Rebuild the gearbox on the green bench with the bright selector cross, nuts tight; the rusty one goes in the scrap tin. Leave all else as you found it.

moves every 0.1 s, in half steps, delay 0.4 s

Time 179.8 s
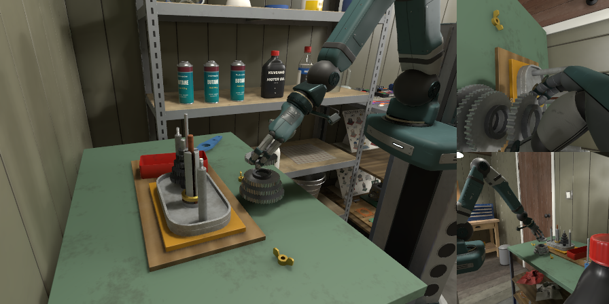C522 R524567405457587526448500414073t516504625i524591626m506592626e611452443

hold
R500498502
hold
Rt498525498
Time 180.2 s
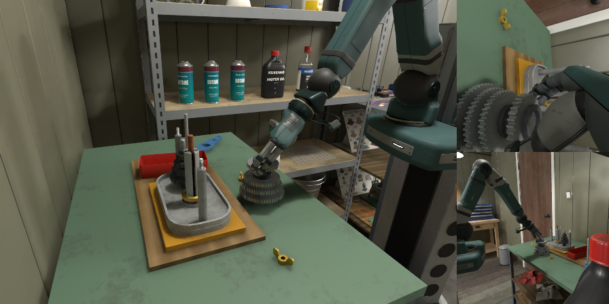C522 R525570406458587526448501414073t516504625i524591626m506592626e608453442

hold
R502504500
R502516500504498498500
R500522500504498496500
R500520500
R502514502502500498500
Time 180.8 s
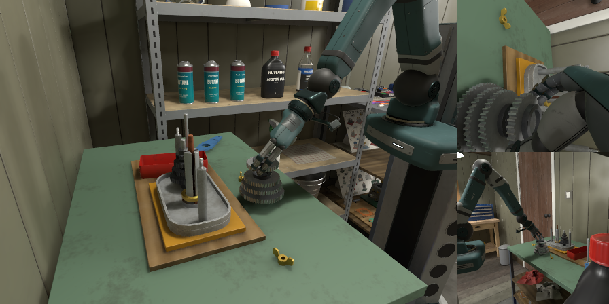C522 R525571406458587526448501415073t515504625i524590626m506592626e608453442

hold
hold
hold
R500502500t501520499i499491500m501489499
